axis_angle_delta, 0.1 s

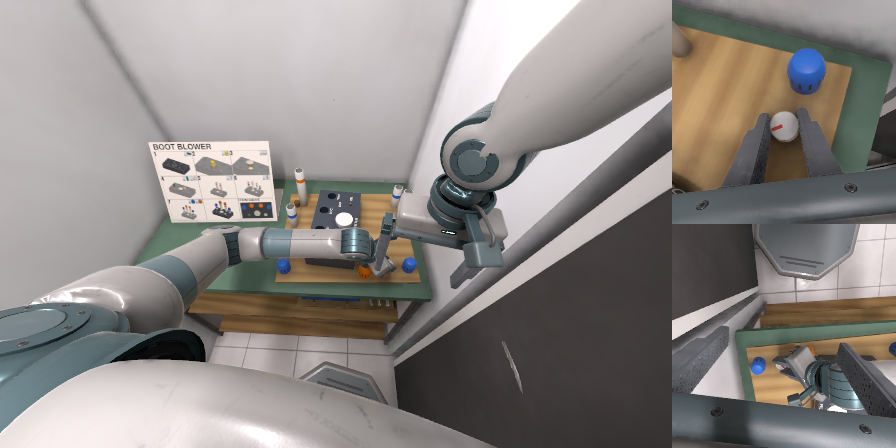R 353 -75 327, 0 0 -100, 0 100 0, 128. L 535 -58 31, 37 -44 -82, -76 -64 0, 32. Camera 128 20 707, 61 16 -78, 26 -97 0

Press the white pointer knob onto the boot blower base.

right position: 0.0 0.0 0.0; rotation: 0.44 -0.90 0.00 0.1
left position: 0.6 0.4 2.4; rotation: 0.03 -0.18 0.98 1.3; gripper: 2.1
